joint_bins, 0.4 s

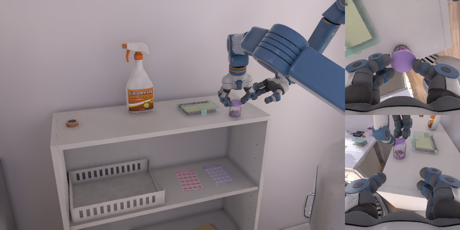R joints 4 16 -35 132 78 59 -64, 414 -219 1109, 56 70 -43, 78 -62 0, 60, tips 0 -42 116, 15 40 117, -15 40 117. L joints 1 55 52 85 -52 69 90, 486 -95 1118, 3 -22 -98, -89 -45 7, 34, tips 0 29 108, 15 -28 110, -16 -26 109. Torso joints 256. Camera 223 965 1482, 41 -83 -37, -90 -44 0

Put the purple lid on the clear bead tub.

128 128 128 128 128 128 128 134 128 128 128 128 128 128 128 128 128 118 134 124 114 129 140 126 42 128 128 128 128 128 128 128 128 128 128
